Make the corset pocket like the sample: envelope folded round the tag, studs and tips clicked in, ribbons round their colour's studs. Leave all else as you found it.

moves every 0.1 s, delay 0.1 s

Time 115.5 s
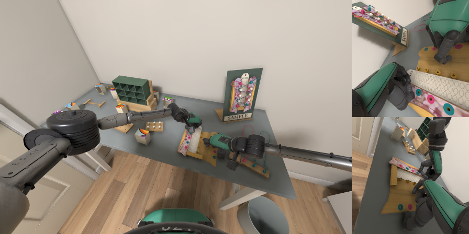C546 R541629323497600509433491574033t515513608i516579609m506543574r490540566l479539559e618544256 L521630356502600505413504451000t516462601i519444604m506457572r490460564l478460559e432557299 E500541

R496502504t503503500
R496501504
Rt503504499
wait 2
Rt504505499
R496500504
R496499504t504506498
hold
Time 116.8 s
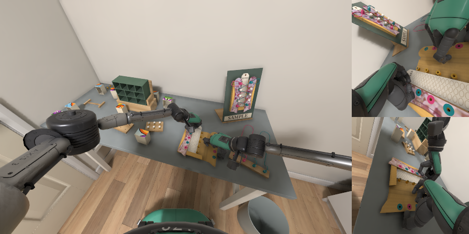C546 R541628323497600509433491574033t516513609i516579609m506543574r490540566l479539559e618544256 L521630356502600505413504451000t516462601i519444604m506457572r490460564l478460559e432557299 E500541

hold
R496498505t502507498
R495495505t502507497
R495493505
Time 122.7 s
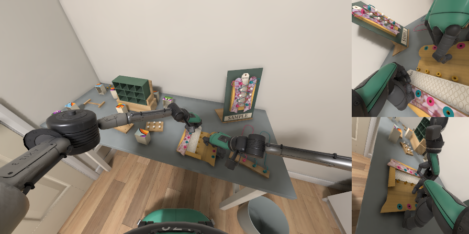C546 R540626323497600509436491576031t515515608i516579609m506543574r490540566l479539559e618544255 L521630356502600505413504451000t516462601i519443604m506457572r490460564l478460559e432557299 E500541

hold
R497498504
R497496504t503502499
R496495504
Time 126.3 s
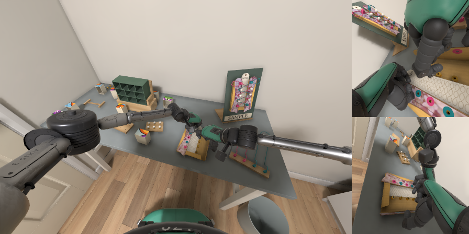C546 R529617327495599512436488576031t516515608i516579609m506543574r490540566l479539559e616545262 L521630356502600505413504451000t516462601i519443604m506457572r490460564l478460559e432557299 E500541

R490507507501500501500
R491508506501500501500t500499501
R493509506501500501500t500498501
R494509506501500501500
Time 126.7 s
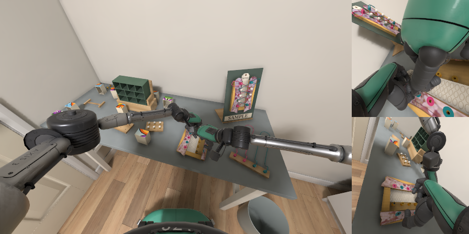C546 R525619328494599513436486575031t516515609i516579609m506543574r490540566l479539559e614547265 L521630355502600505413504451000t516462601i519443604m506457572r490460564l478460559e432557299 E500541

R495508506t500498500
R501510503
R507512500
R513514497
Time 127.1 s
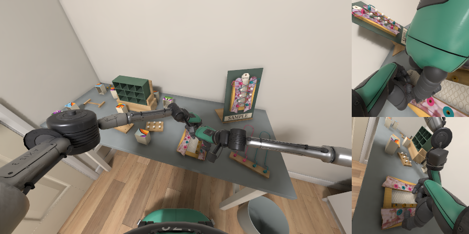C546 R525623329493599514436485575033t516513609i516579609m506543574r490540566l479539559e613549265 L521630355502600505413504451000t516462601i519443604m506457572r490460564l478460559e432557299 E500541

R516515496500500501500
R515513497
R511510498t500501500
R507507500
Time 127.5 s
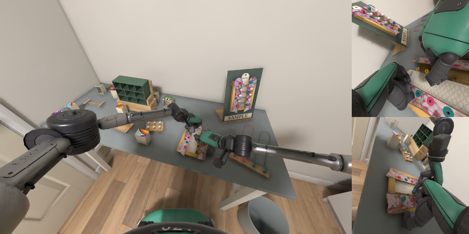C546 R530627326492599515436484575033t516514609i516579609m506543574r490540566l479539559e615549260 L521630356502600505413504451000t516462601i519443604m506457572r490460564l478460559e432557299 E500541

R504506502
R500504503
R497503504
R495502505
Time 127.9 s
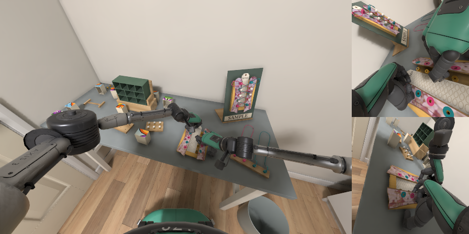C546 R531628326492599515436484575032t516514608i516579609m506543574r490540566l479539559e615550260 L521630356502600505413504451000t516462601i519443604m506457572r490460564l478460559e432557299 E500541

R496502504m499500500
R498502504
hold
Rm500500501
hold
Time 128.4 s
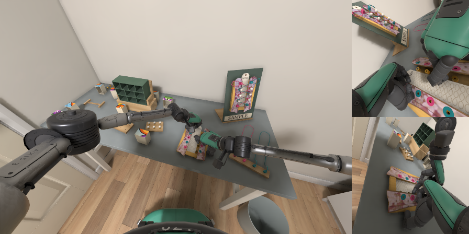C546 R530628327492599515436484575032t516514608i516579609m506543575r490540566l479539559e614550261 L521630356502600505413504451000t516462601i519443604m506457572r490460564l478460559e432557299 E500541

hold
R499503503
R498504503499500500500t500500499
R497503503m501501500
hold
R498501503
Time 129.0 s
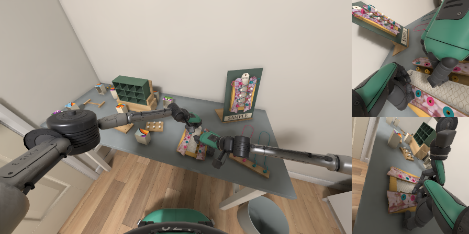C546 R529628327493599514436485575033t514514608i516579609m507544575r490540566l479539559e614550262 L521630356502600505413504451000t516462601i519443604m506457572r490460564l478460559e432557299 E500541

R498500504
R498500504t502501501
R497499504
R497498504t503502500
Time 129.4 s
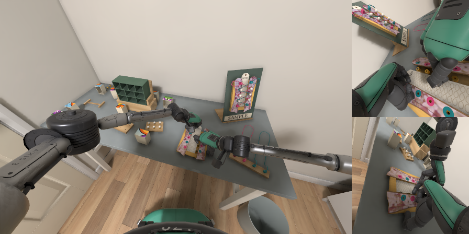C546 R529628327493599514436485575033t514513609i516579609m507544575r490540566l479539559e614550262 L521630356502600505413504451000t516462601i519443604m506457572r490460564l478460559e432557299 E500541

R496498504m499499499
Rt503503499
R497499503t503504498
hold
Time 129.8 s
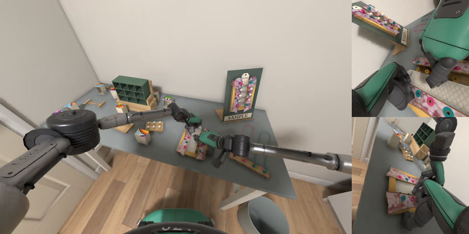C546 R529627327493599514436485575033t515513609i516579609m506543574r490540566l479539559e614550262 L521630356502600505413504451000t515462601i519443604m506457572r490460564l478460559e432557299 E500541

hold
R496499504m500500501
R496498504t503504497
R495497504
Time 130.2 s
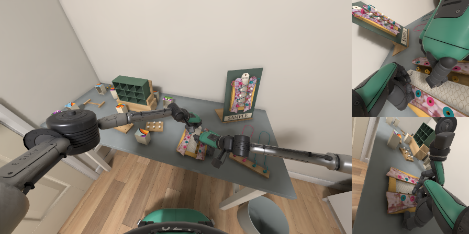C546 R529627327493599514436485575033t516513609i516579609m506543574r490540566l479539559e614550262 L521630356502600505413504451000t515462601i519443604m506457572r490460564l478460559e432557299 E500541

R495497504t502505497
R495497505m501500500
R496498505 Lt502505506i499498502m500500502r500500502l500501501
Rt500503498 Lt503506507
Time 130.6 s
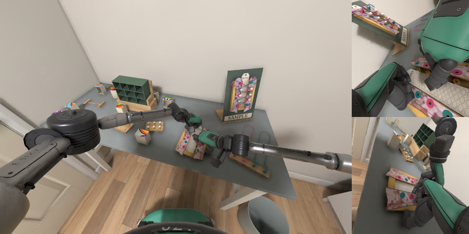C546 R527626327493599514436484575031t517515608i516579609m506543575r490540566l479539559e614550263 L521630356501600505413504451000t515462600i518440608m506457573r490460565l478461559e432556299 E500541

R497499504t499503498 Lt503507508i500499500
Rt499502498 Lt504508509l501500500
Lt504510510
R499500504t499501499 Lt504511510
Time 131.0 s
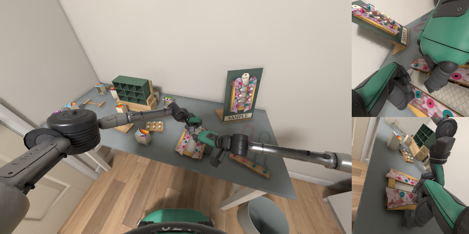C546 R527626327493599514436484575030t517516607i516579609m507543575r490540566l479539559e614550263 L521630356501600505413504451000t516462601i518439608m506457574r490460566l479461559e432556299 E500541

Lt504512511
Rt499500500 Lt504513511
Rt499500500 Lt504514511
R499501504t499500500 Lt504515512
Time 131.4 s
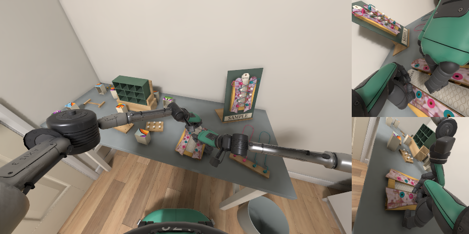C546 R527626328493599514436484575031t516515607i516579609m507543575r490540566l479539559e614550263 L521630356502600505413504451000t517463602i518439608m506457574r490460566l479461559e432556299 E500541

R498502505 Lt504516512
R497503505 Lt505517512
L496524497t505518512
R496502504 L496524496
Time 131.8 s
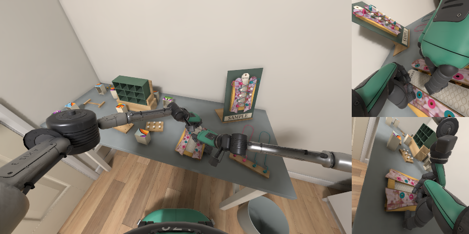C546 R526627328493599514436485575031t515515608i516579609m507543575r490540566l479539559e613551264 L521630356503600505413505451000t518463603i518439608m506457574r490460566l479461559e432556299 E500541

R496502504t501501500 Lt504519511
R496502504 Lt504520511
hold
Rt502501500 Lt504520510
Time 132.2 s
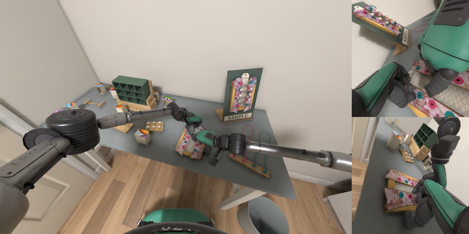C546 R525627328493599514436485575032t514514608i516579609m507543575r490540566l479539559e612551264 L521629356503600505413505451002t517465604i518439608m506457574r490460566l479461559e432556299 E500541

hold
Lt505519509
Rt503501500 Lt505519508
hold
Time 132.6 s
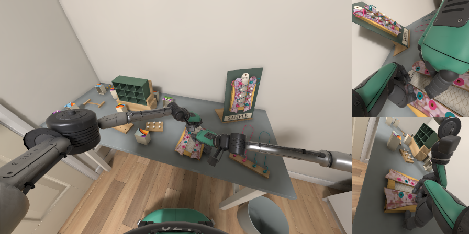C546 R525627328493599514436485575032t515514608i516579609m507543575r490540566l479539559e612551264 L521629356502600505413505451003t517466604i518439608m506457574r490460566l479461559e432556299 E500541

Lt505518507
Lt505517506
Lt506514505
Lt506511504
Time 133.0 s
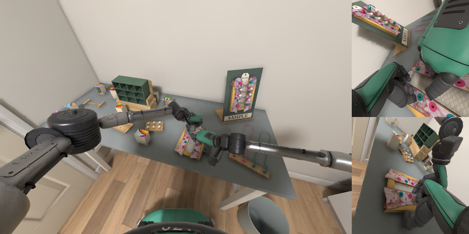C546 R525627328493599514436485575032t517514608i516579609m507543575r490540566l479539559e612551264 L521630356501600504413503451009t517471603i518439608m506457574r490460566l479461559e432556299 E500541

Lt506507504
R499502503t501502500 L495524497t506506503
Lt506505502
Rt500502500
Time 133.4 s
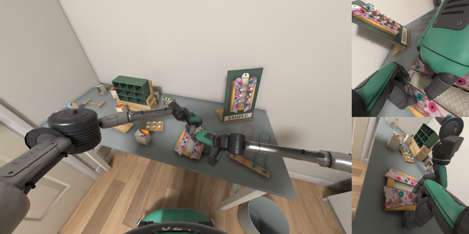C546 R525627328493599514436485575032t517514608i516579609m507543575r490540566l479539559e612551264 L521630356500600504413502451009t517472602i518439608m506457574r490460566l479461559e433556299 E500541

hold
Lt505504503
Rt500502500
hold
Rt499502500
hold
Rt499502499
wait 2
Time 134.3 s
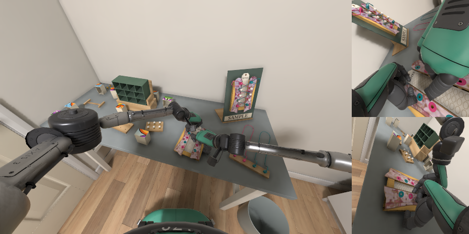C546 R525627328492599514436485575032t516514608i516579609m507543575r490540566l479539559e612551264 L521630356500600504413502451009t517472602i518439608m506457574r490460566l479461559e433556299 E500541

hold
Lt504505503
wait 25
Rt500501500
hold
hold
hold
hold
R499500503
R498500503
hold
R498500503
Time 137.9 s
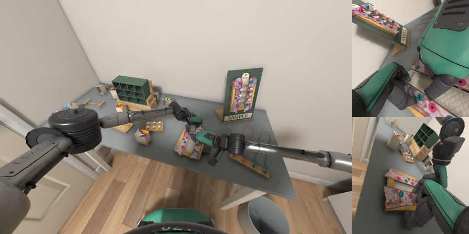C546 R525627328493599514436485575032t515514609i516579609m507543575r490540566l479539559e612551264 L521630356500600504413502451009t517472602i518439608m506457574r490460566l479461559e433556299 E500541

R497500503t501502499
hold
hold
hold
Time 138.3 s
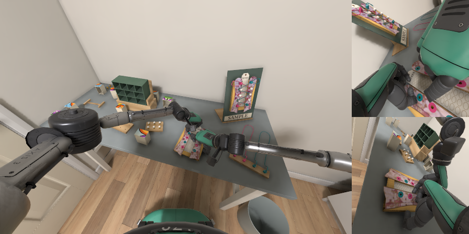C546 R525627328493599514436485575032t516514608i516579609m507543575r490540566l479539559e612552264 L521630356500600504413502451009t517472602i518439608m506457574r490460566l479461559e433556299 E500541

hold
hold
hold
hold
Rt502502498
hold
Rt501503498
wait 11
Rt501502499
hold
hold
hold
hold
L495523498
Rt500503499
L495523499
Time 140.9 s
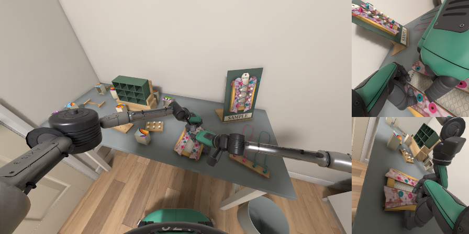C546 R525627328493599514436485575032t516514608i516579609m507543575r490540566l479539559e612552265 L521630356500600504413502451010t516473602i518439608m506457574r490460566l479461559e433556299 E500541

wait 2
R498500504
hold
Rt501503499 Lt504503503
R499499504
R499498503
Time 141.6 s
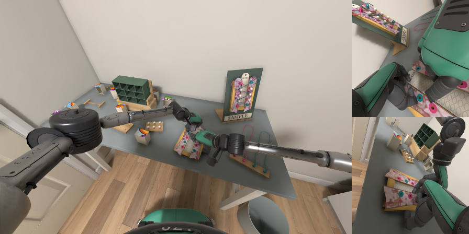C546 R525627328493599514436485575032t515515608i516579609m507543575r490540566l479539559e612552265 L521630356500600504413502451010t517473602i518439608m506457574r490460566l479461559e434556300 E500541

R499497503
hold
R499498503
R499498503
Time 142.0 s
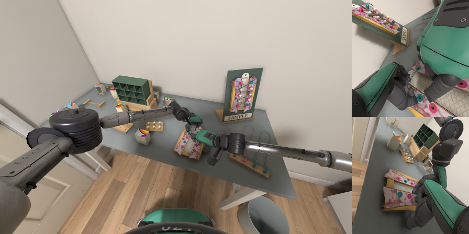C546 R525626328493599514436484575031t515515608i516579609m507543575r490540566l479539559e612551264 L521630356500600504413502451010t517473602i518439608m506457574r490460566l479461559e434556299 E500541

hold
Rt502502500
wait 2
Rt501501499
hold
R498500503
hold
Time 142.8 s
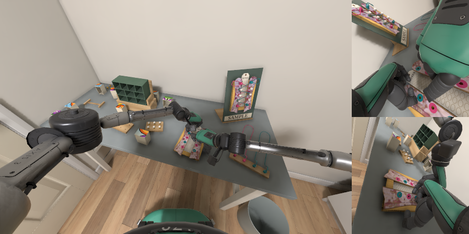C546 R525626328493599514436485575031t516515608i516579609m507543575r490540566l479539559e612551264 L521630356500600504413502451010t517473602i518439608m506457574r490460566l479461559e434556299 E500541

hold
R498501503
R497501504
R496501504t501501500
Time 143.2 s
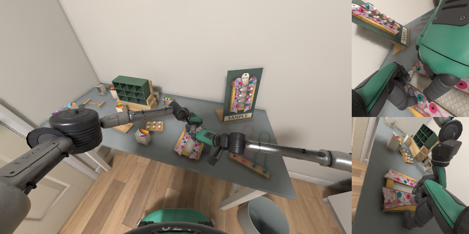C546 R525626329493599514436484575031t516515608i516579609m507543575r490540566l479539559e612551265 L521630356500600504413502451010t517473602i518439608m506457574r490460566l479461559e434556299 E500541

R496502504
hold
R497502504
R497503504
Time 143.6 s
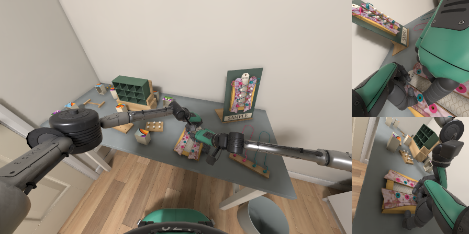C546 R524626329493599514436485575031t515515608i516579609m507543575r490540566l479539559e611552265 L521630356500600504413502451010t517473602i518439608m506457574r490460566l479461559e434556300 E500541

Rt502501500
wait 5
Rt502501501
Lt504502503
hold
hold
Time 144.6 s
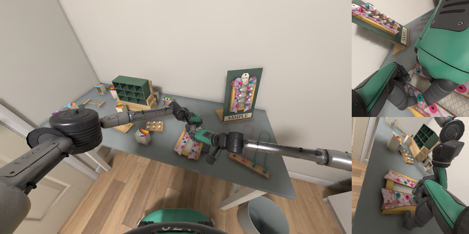C546 R524626329493599514436485575032t515514608i516579609m507543575r490540566l479539559e611551266 L521630356500600504413502451009t517472602i518439608m506457574r490460566l479461559e434556300 E500541

hold
hold
hold
Rt503502501
hold
Rt503503500
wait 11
Rt504504501
hold
hold
hold
hold
hold
Rt503504500
hold
hold
R497503503
hold
hold
Rt504505500
hold
hold
hold
R499506500t503504500i500499498
R500508497t501503500i500498500
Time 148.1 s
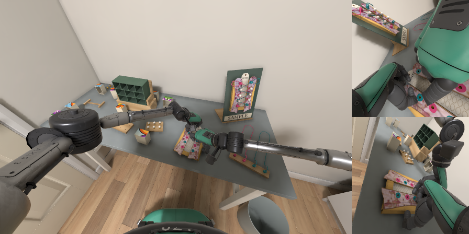C546 R524626329493599514436485575032t516514608i516579609m507543575r490540566l479539559e611552265 L521630356500600504413502451009t517472602i518439608m506457574r490460566l479461559e433556300 E500541

R500504497500505500500t500505500i500496500m500500498r500500498l500500499e501502497
R499497498500508500500m500500497l500500498 Lt504502503
R497492499i500497499m500500497r500500497
R494492499500499501500t502500499i500502499m499500502r500500502l500500501
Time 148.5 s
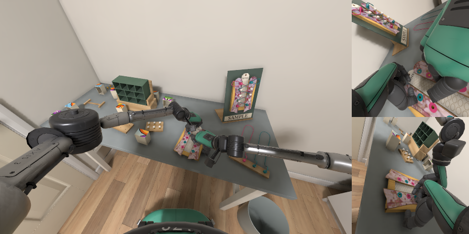C546 R524626327494599514441485579028t514517608i516575609m507543572r490540564l479539558e612552264 L521630356500600504413502451009t518472602i518439608m506457574r490460566l479461559e434556299 E500541

R489495498500494500500r500500502
R488498498500494500500m500500502
Rt500499499
R498501502499499500500
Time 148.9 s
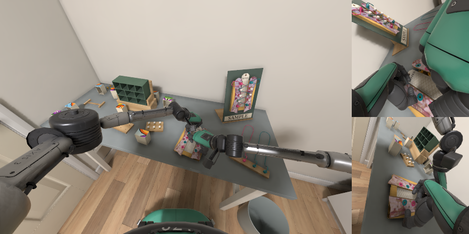C546 R520624325493599515436484575029t516516607i516578608m506543574r490540566l479539559e611552266 L521630356500600504413502451009t518472602i518439608m506457574r490460566l479461559e434556299 E500541

hold
hold
hold
hold
R489502498500494500500
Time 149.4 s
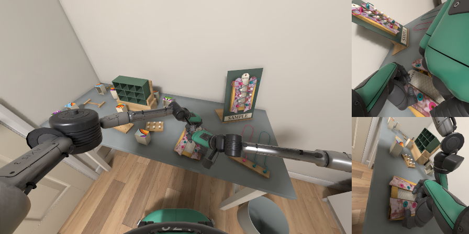C546 R520623325493599514436485575029t516516607i516578608m506543574r490540566l479539559e611552266 L521630356500600504413502451009t518472602i518439608m506457574r490460566l479461559e434556299 E500541

R478503493500488500500
R477504492499487500500
R482505494499489501500
R489505497500493501500
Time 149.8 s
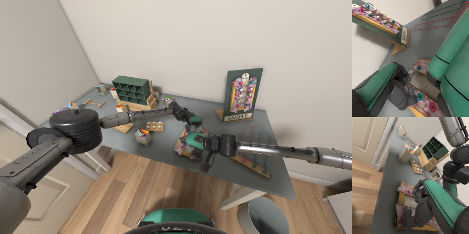C546 R511625321490599512424485563029t516516607i516578608m506543574r490540566l479539559e608552270 L521630356500600504413502451009t518472602i518439608m506457574r490460566l479461559e434556299 E500541

R495505499500497500500
R498506500
R499506502
hold
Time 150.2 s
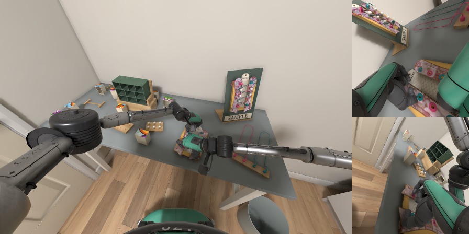C546 R509626321490599513422485561029t515517607i516578608m506543574r490540566l479539559e607553271 L521630356500600504413502451009t518472602i518439608m506457574r490460566l479461559e434556300 E500541

R501504503t501500500
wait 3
Lt504502503
hold
hold
R500504503
hold
R499504504
hold
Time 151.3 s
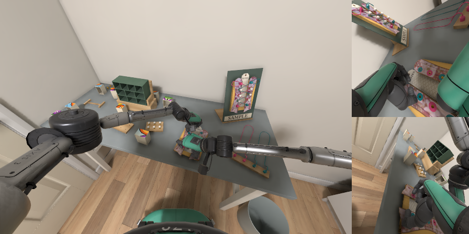C546 R509626321490599512422485561029t516517607i516578608m506543574r490540566l479539559e607553272 L521630356500600504413502451008t518471602i518439608m506457574r490460566l479461559e434556300 E500541

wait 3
Rt501499501
hold
R502503502
R504502501
R508502499t501499500
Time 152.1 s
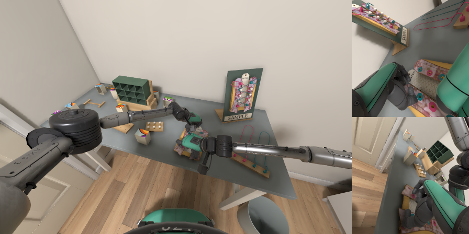C546 R509626320490599512422485561028t516517607i516578608m506543574r490540566l479539559e607553271 L521630356500600504413502451008t518471602i518439608m506457574r490460566l479461559e434556299 E500541

R512502498
R512502497 Lt503502503
R511502497
R507503499
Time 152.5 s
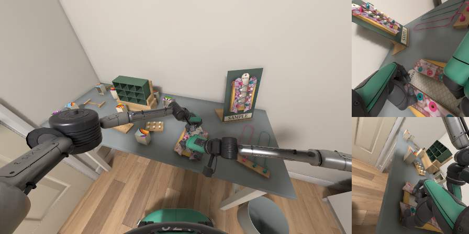C546 R514626318490599513422484561028t517517607i516578608m506543574r490540566l479539559e610552268 L521630356500600504413502451008t518471602i518439608m506457574r490460566l479461559e434556300 E500541

Rt499499500
R499504504
R497504505t499498500
R495504506
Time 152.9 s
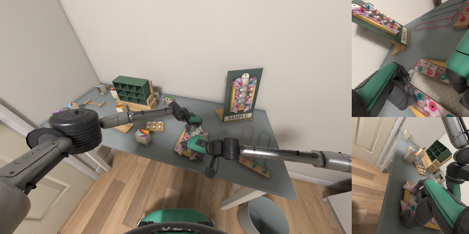C546 R514626318490599512422485561029t516516607i516578608m506543574r490540566l479539559e610552268 L521630356500600504413502451008t518471602i518439608m506457574r490460566l479461559e434556300 E500541

R492504507
R492504508
R492504508t501500500
R494504506
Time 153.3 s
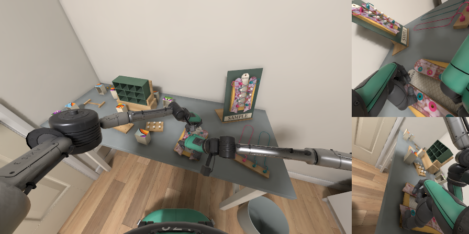C546 R511626320491599512422485561030t515515607i516578608m506543574r490540566l479539559e608553271 L521630356500600504413502451008t518471602i518439608m506457574r490460566l479461559e434556300 E500541

R496504505t501501500
hold
Lt503502503
Rt502500500
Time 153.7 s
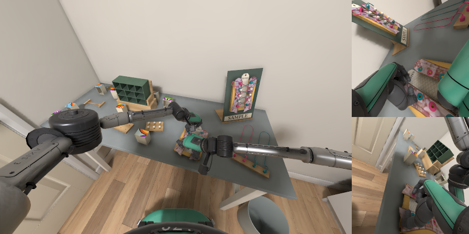C546 R510626320491599512422485561029t516517607i516578608m506543574r490540566l479539559e607553271 L521630356500600504413502451008t518470602i518439608m506457574r490460566l479461559e434556300 E500541

hold
Rt501500500
hold
hold
Rt501500500
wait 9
Lt502502503
hold
hold
hold
Rt502499500
hold
hold
hold
hold
Lt503502503
R500504503t501502500i500498500
R502504502t501508500i501492500
R506503501t501509500i501494500
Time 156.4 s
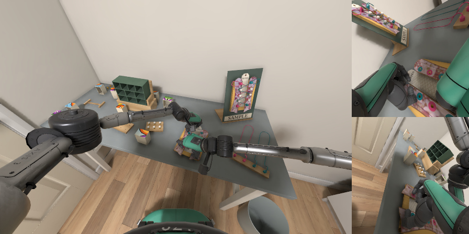C546 R510626321491599512422485561027t516517607i516576608m506543574r490540566l479539559e608553271 L521630356500600504413502451007t517470601i518439608m506457574r490460566l479461559e434556300 E500541

R509503500t500507499i501494498m500500499r500500499 Lt503502503
R510503499499500500500t501514495i502487494m500500497r500500497l500501498
R510503498498500499500t502521491i504479489m500500497l501500497
R510502498t503522490i504480489m500500497r500500497l501501497
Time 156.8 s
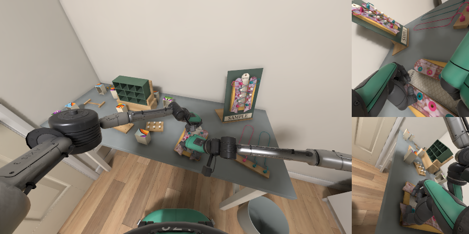C546 R513626319491599512422486561006t517532604i518563604m506543572r490540564l478540558e610552268 L521630356500600504413502451007t518470601i518439608m506457574r490460566l479461559e434556300 E500541

R510502498498500499500t502515494i502488496m500500497r500500497l501501498
R510502497498500498500t499485506i497512508m500500502r500500502l500499502
R509502498498500497500t499481507m500500504r500500502e503492500 Lt503501503
R508503499497500496500t499484506i498512506r500500502
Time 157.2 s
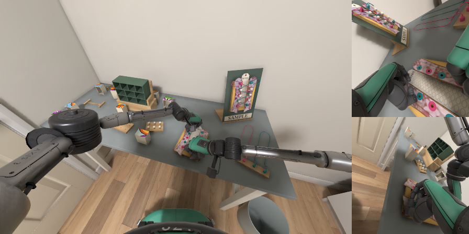C546 R517627316494599510422489561000t518536604i519559605m506543571r490540563l479539557e612550267 L521630356500600504413502451007t518470601i518439608m506457574r490460566l479461559e434556300 E500541

R507503501496500496500t499495502i499504502r500500502l500500502
R506504501496500496500t500499500
R507503501497500497500
R508502501498500498500
